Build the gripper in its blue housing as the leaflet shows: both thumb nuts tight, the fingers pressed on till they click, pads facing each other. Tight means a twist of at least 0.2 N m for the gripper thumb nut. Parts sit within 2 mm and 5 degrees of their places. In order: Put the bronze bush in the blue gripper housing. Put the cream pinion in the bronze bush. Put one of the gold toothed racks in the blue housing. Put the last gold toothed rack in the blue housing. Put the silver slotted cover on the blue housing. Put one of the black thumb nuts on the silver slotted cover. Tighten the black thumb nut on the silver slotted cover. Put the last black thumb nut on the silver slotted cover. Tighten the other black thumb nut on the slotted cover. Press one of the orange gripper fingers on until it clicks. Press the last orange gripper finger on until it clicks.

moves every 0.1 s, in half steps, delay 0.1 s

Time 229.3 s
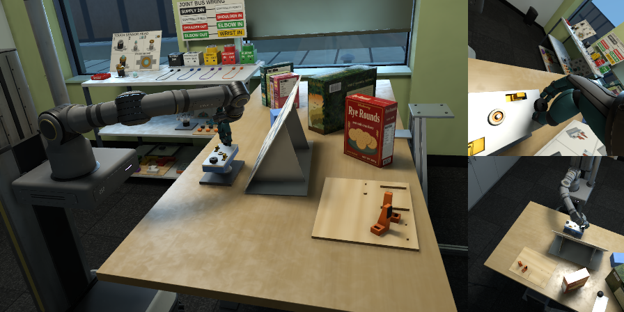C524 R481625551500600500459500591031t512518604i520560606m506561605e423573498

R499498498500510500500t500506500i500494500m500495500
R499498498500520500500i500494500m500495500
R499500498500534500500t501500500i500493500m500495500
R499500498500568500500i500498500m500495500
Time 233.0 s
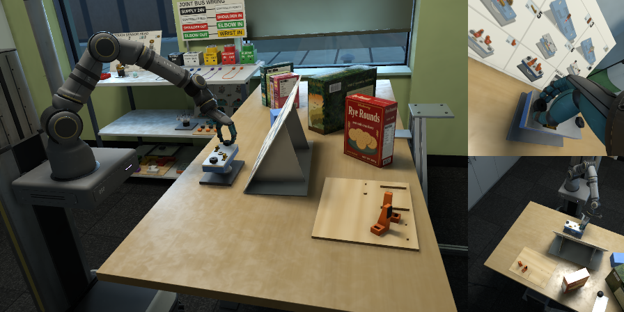C524 R482624551499600500585501447030t512518604i520560606m505560605e397536540

R502494496502372499500
R504494495502386499500
R506492494502394499500
R506492494502396499500
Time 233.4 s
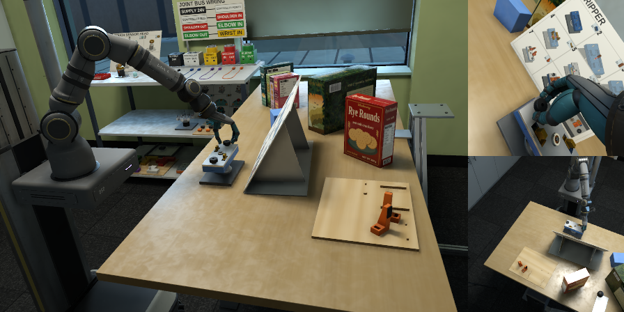C524 R481624551498600499599502514030t512518604i520561606m505561605e396531525

R506492494504390500500
R504492495506380499500
R503492493509366499500
R503492493509358499500
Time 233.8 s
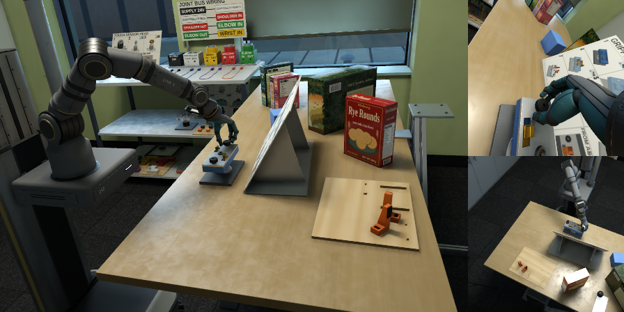C524 R481625551498600497573504569030t512518604i520561606m505561605e404538500

R503496493507352500500
R501500494506350501500
R502506496504350502500
R500506496505382504500
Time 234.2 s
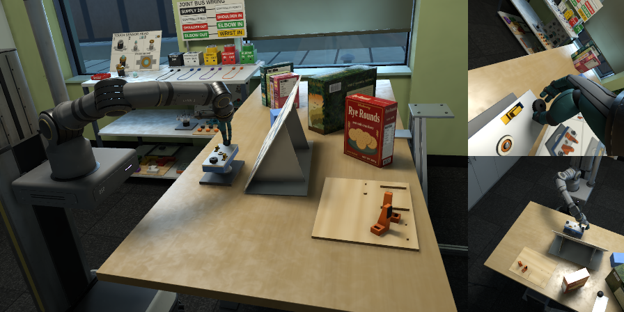C524 R482624551501600498501502600030t512518604i520561606m505561605e415561487

R498506497503426505500
hold
hold
hold
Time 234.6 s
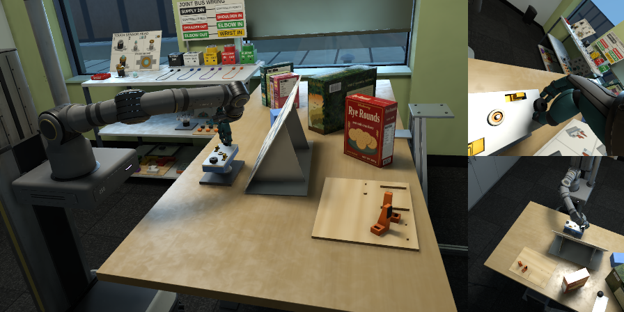C524 R482625551500600500460500592030t512518604i520561606m505561605e423572498

hold
R499500498500504500500t501505500i500494500m501496500
R499500498500510500500t501506500i500493500m501495500
R499498498500520500500i500493500m500495500
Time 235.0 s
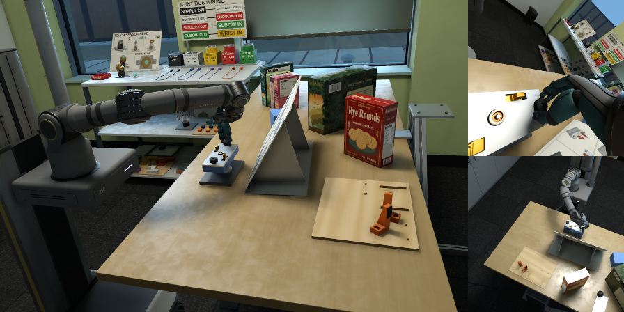C524 R482625551500600500460500592026t512520605i520558606m505559605e423572498

R499498498500534500500t500499500i500493500m500494500
R498498497500568500500t500499500i499498499m500494500
R498498497500604500500t501505499i499496499m500498499
R500496493500632500500t501513497i499495498m499497498
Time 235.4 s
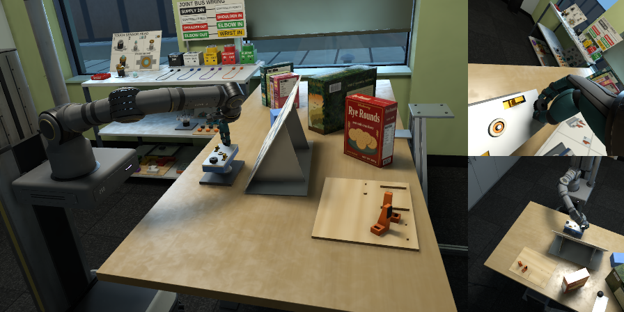C524 R481625551500600499482501598022t512520605i521554606m506554606e421569493

R501494494502644499500t501516495i498491497m499494496
R502494496502650499500t501515496i498490497m499492497
R502492496501648497500t502513496
R503492498501636497500m500493497
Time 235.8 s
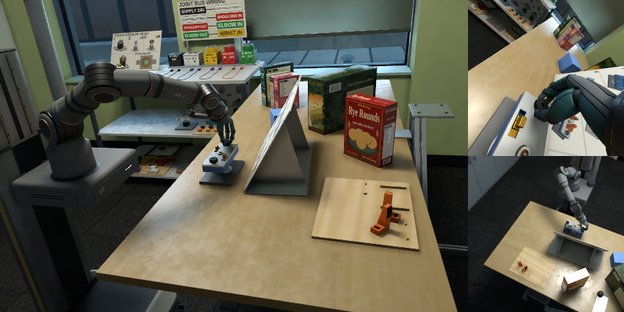C524 R482625551499600498556502583018t512523604i520553606m505554605e410551487

R502492496501622497500t502514496e438396673
R502492496502608496500e445434669
R501492497502600496500e451462655
R499492498501602497500e456486645
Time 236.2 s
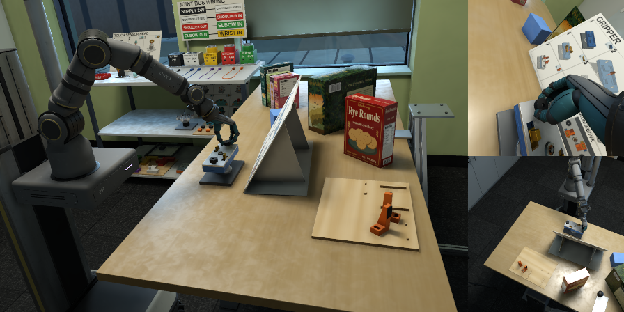C524 R482625551498600499595502531018t512523604i520553606m505554605e401533512

R500494500498606497500e465504630
R498496501496620498500
R497498499495632496500
R496498500496644498500
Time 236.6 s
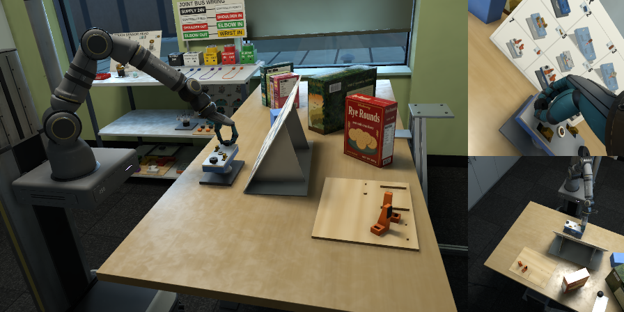C524 R482625551498600501596502473018t512523604i520553606m505554605e395532532

R496500500496648498500
R497500499496650500500
R499500498496648500500m500494498
R497500499497618502500
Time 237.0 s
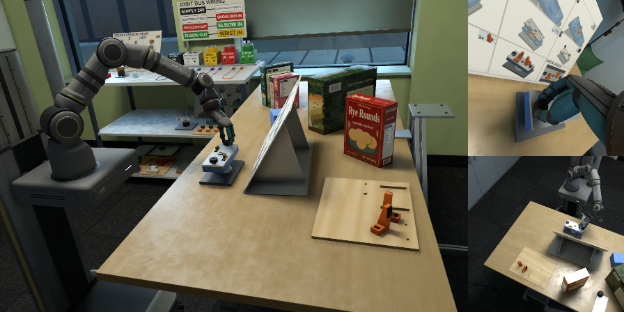C524 R482625551500600501547501412018t510523604i521553606m505554605e399541545

R497500499498572501500t505514496
hold
Rt508514497
R499498498500498500500
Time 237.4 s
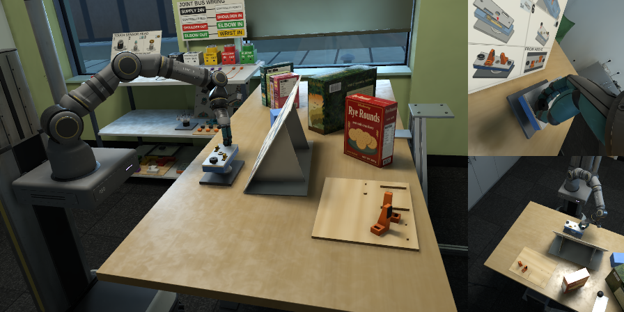C524 R482625551500600500507500400018t508523604i521552606m505555605e407553549

Rt509514497
hold
hold
Rt510514496
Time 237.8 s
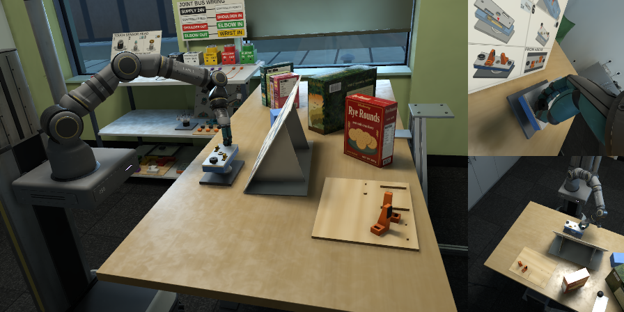C524 R482625551500600500509500400018t509523604i521552606m505555605e407553549

R497498499500498500500t507510498i498494498m500495498
R494498499500496500500t502503500i499498500m500498500
R493496500500482500500t500499500i500501500m500501500
R493494500500444500500t500499500i500501500m500501500
R496494500502400499500t500498500i500501500m500502500
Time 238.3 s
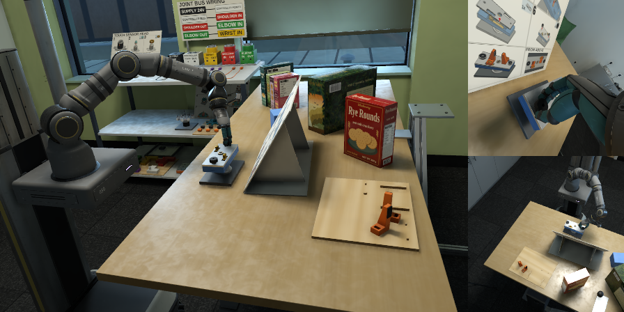C524 R482625551500600500512500401020t509522604i521554606m506556606e407552549

R497494499500368500500t500498500i500501500m500503500
R497496499501352502500t501495500i499507499m500505500
R497500499500346500500t502496500
R497504499500356500500t503498500i499505499
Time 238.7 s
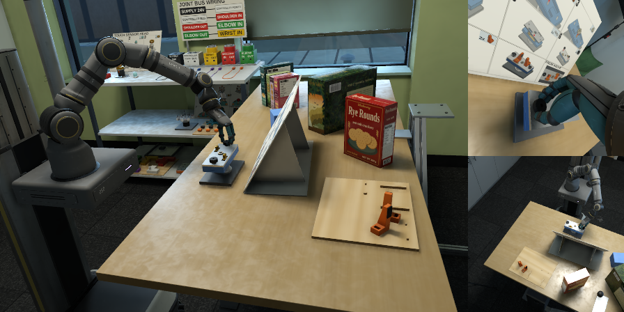C524 R482624550500600500565500424026t509519604i521557606m506559606e398539545

R497504499502396499500i500501500
hold
R500498500502476499500
hold
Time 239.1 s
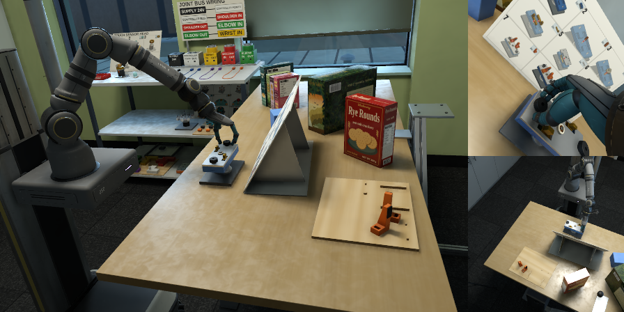C524 R481625550500600500597500478032t512517604i520561605m506562606e394532535

Rt501500500
hold
hold
R501502497t500503500i500496500m500496499
R502504496t500505500i500495500m500494499
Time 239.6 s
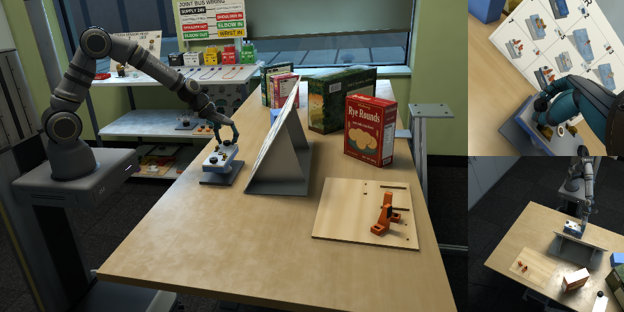C524 R481624551500600500598500481032t513517604i520561605m506562606e394532534

Ri500494500m500494500
Rt500504500i500494500m500495500
Rt500501500i500494500m500495500
Rt500499500i499499500m500495500
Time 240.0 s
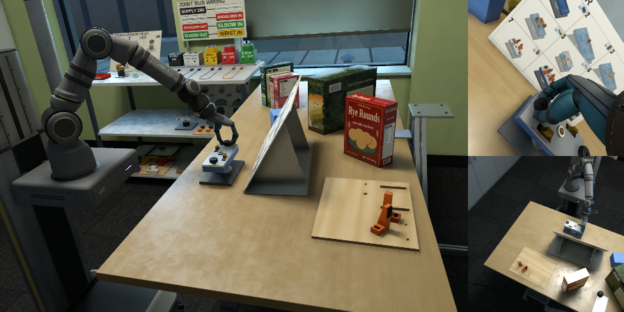C524 R482625550500600500598500481021t513521605i521554606m506554606e394532534

Rt500506499i499496499m499498499
Rt502518495i498492497m499494497
Rt503527490i498486495m499489494
Rt503528489i498486494m500488494
Ri497485494m500487494
Ri497485495
R502498499
hold
Rt503524491i497487496m499489496
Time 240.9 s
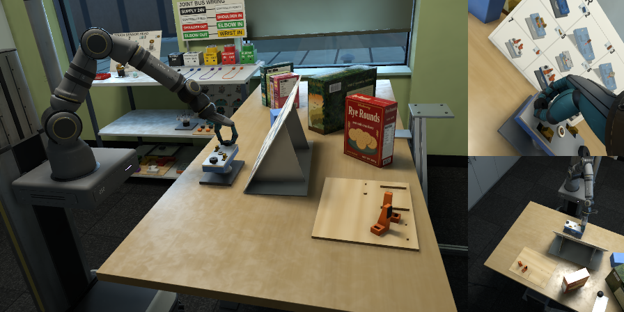C524 R482625550500600500598500481018t512523604i520553606m506553605e394532534

Rt502520494i498490497m499491497
hold
Ri498489496
R501500497500510500500
R501500497500524500500
R501500497500538500500
R501500497500546500500
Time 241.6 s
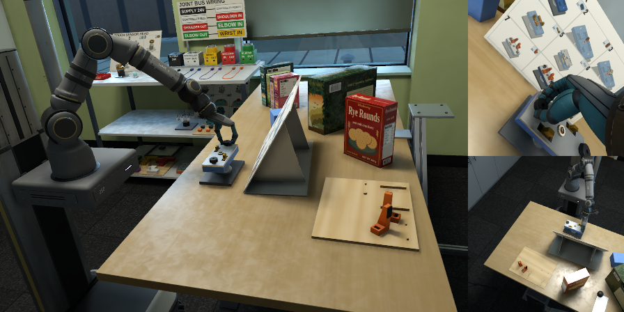C524 R482625550500600500596500472018t511522605i520553605m506553605e394533536

R501500497500550500500t505524491i498489496m499490495
R501498497500552500500t507526490i498488496m499489495
R499500498500552500500t508529488i498487495m499487494
R501498497500552500500t509528489
